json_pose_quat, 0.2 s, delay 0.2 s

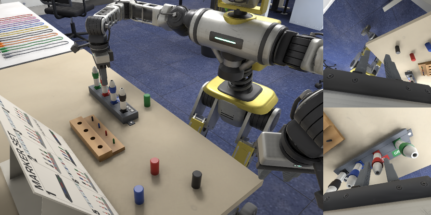R 323 -379 101, 0 0 -100, -46 -89 0, 33. L 453 322 210, -31 -22 -92, 58 -82 0, 35. Base. Camera 854 387 601, -62 -54 -57, -66 75 1
{"right": {"position": [0.323, -0.379, 0.101], "rotation": [0.001, 0.971, -0.239, -0.001], "gripper": 0.033}, "left": {"position": [0.453, 0.322, 0.210], "rotation": [0.059, 0.935, 0.296, -0.185], "gripper": 0.035}, "base": [0.000, 0.000, 0.000]}

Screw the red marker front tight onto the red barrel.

{"right": {"rotation": [0.001, 0.995, -0.104, -0.001]}}
